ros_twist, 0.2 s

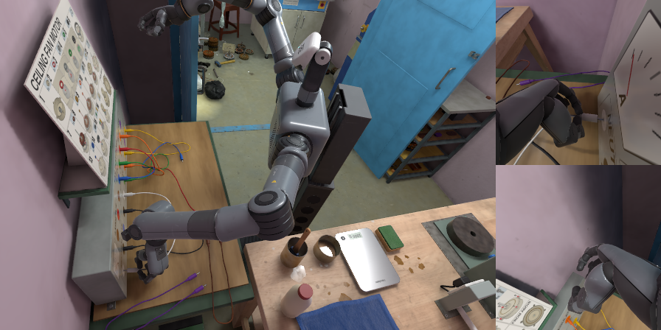R 629 -92 505, 49 66 -57, 67 -71 -24, 18, tips 17 23 107, 26 70 109, 6 44 75, -13 40 66. L 485 527 54, 55 7 -83, 66 -64 39, 0, tips 15 -34 108, 24 -50 109, 6 -45 65, -13 -42 58. Base. Camera 259 825 951, -5 -67 -74, -98 -9 16

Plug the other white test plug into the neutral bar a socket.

right_twist: {linear: {x: 0.000, y: 0.000, z: 0.000}, angular: {x: 0.00, y: 0.00, z: 0.00}}
right_gripper: {position: 0.018}
right_thumb: {thumb_x: 0.000, thumb_y: 0.000, thumb_z: 0.000}
right_index: {index_x: 0.000, index_y: 0.000, index_z: 0.000}
right_middle: {middle_x: 0.000, middle_y: 0.000, middle_z: 0.000}
right_ring: {ring_x: 0.000, ring_y: 0.000, ring_z: 0.000}
left_twist: {linear: {x: 0.007, y: -0.009, z: 0.044}, angular: {x: 0.00, y: 0.00, z: 0.00}}
left_gripper: {position: 0.000}
left_thumb: {thumb_x: -0.005, thumb_y: -0.005, thumb_z: 0.000}
left_index: {index_x: -0.005, index_y: 0.007, index_z: -0.001}
left_middle: {middle_x: 0.000, middle_y: 0.000, middle_z: 0.000}
left_ring: {ring_x: 0.000, ring_y: 0.005, ring_z: 0.004}
cmd_vel: {linear: {x: 0.000, y: 0.000}, angular: {z: 0.00}}
